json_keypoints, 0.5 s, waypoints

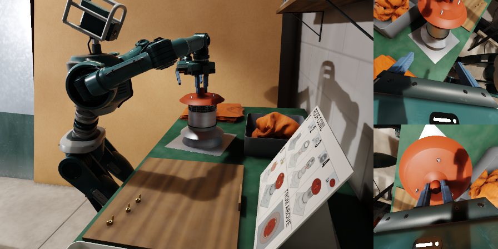R 477 -65 1057, 0 0 -100, 93 36 0, 25. L 441 172 1056, 11 -71 -69, -99 -15 1, 104. Base. Camera 362 -1237 1311, 4 94 -33, 100 -5 -3
{"right": {"points": [476.4, -65.3, 1177.2, 455.9, -73.7, 1057.1, 498.1, -57.3, 1057.3]}, "left": {"points": [428.7, 258.0, 1139.3, 380.3, 163.0, 1056.4, 502.7, 182.0, 1055.7]}, "base": [0.0, 0.0, 0.000]}

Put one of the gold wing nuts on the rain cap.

{"right": {"points": [476.4, -65.4, 1177.2, 448.0, -76.8, 1057.1, 506.0, -54.2, 1057.3]}, "left": {"points": [428.6, 258.0, 1139.2, 380.1, 163.0, 1056.4, 502.5, 182.0, 1055.6]}, "base": [0.1, 0.1, 0.000]}
